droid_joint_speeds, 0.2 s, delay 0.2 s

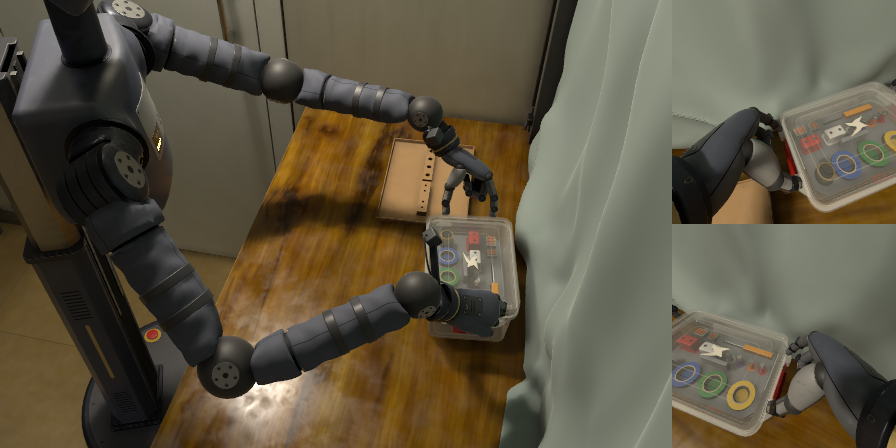R joints 29 39 -17 84 48 -59 34, 645 -316 122, 13 45 -88, 96 -27 0, 54, tips 12 -1 124, 13 95 125, 5 40 64, -9 38 59, -21 37 54. L joints 62 0 -53 40 60 -47 19, 714 -68 120, -12 -45 -89, -97 26 0, 53, tips 13 1 124, 13 -94 125, 5 -40 64, -9 -38 59, -21 -38 54. Torso joints 697. Base. Camera 319 -1022 1123, 8 69 -72, 99 -16 -4

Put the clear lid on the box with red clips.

[-0.05, 0.12, 0.08, -0.01, 0.16, 0.01, -0.12, 0.45, 0.000, 0.000, 0.000, 0.000, 0.000, 0.000, 0.000, 0.000, 0.000, 0.000, 0.000, 0.000, 0.000, 0.000, 0.000, 0.01, 0.09, 0.07, -0.01, 0.09, -0.04, -0.16, 0.46, 0.000, 0.000, 0.000, 0.000, 0.000, 0.000, 0.000, 0.000, 0.000, 0.000, 0.000, 0.000, 0.000, 0.000, 0.000, 0.001, 0.000, 0.000, 0.00]
